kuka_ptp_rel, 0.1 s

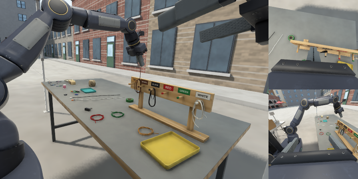R joints 56 14 49 93 44 93 76, 389 -163 1199, -11 97 -24, 99 11 -1, 110. L joints 6 37 6 49 -29 59 9, 698 357 1116, 55 11 -83, 19 -98 0, 1. Torso joints 488. Camera 186 -308 1152, 56 80 -22, 82 -57 5

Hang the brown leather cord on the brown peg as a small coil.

L: PTP_REL {A1 -0.52, A2 0.85, A3 -0.11, A4 -1.16, A5 -0.14, A6 0.44, A7 0.23}
L: GRIP(3.8)
